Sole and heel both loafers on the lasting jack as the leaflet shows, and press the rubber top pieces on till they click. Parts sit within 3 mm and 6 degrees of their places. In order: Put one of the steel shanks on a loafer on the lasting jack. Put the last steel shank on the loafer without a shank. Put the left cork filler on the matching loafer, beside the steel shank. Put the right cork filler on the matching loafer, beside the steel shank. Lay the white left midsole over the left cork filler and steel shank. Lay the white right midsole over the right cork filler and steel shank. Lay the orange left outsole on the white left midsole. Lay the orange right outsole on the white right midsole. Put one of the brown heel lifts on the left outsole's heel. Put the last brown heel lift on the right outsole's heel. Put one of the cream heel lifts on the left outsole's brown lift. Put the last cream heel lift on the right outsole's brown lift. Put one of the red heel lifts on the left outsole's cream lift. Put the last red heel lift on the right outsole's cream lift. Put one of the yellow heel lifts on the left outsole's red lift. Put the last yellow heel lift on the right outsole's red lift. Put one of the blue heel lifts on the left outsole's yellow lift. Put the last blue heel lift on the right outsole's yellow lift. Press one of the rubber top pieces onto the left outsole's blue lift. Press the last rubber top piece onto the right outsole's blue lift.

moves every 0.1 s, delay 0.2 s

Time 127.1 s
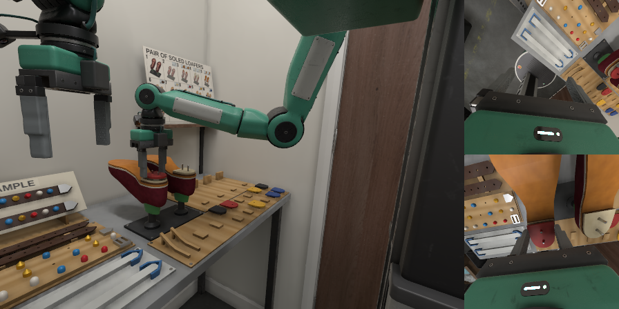C509 R443547406500600499556501583063e535507406 L442516331501600500507500600110e406456245

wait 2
R502486500
R504472502
R511471509
R520478517
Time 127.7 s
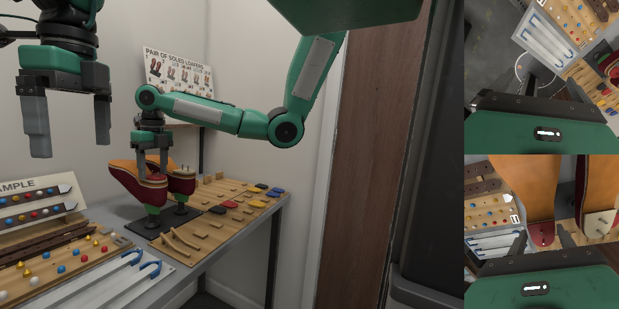C509 R444543406499600499556501583063e535507406 L442516331501600500507500600110e406456245

R530488526
R538496532
R541501534
R540501533
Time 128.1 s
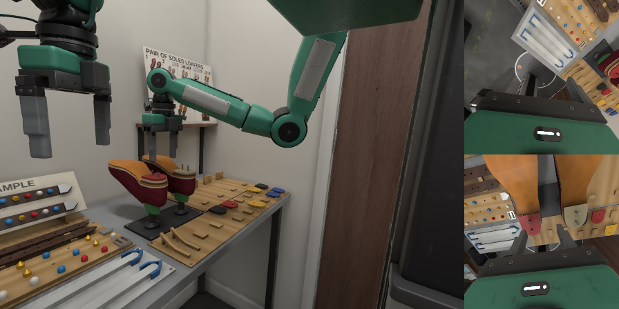C509 R454535415499600499556501583063e545507412 L442516331501600500507500600110e406456245

R540501533
R540501534
R540503534
R539506533
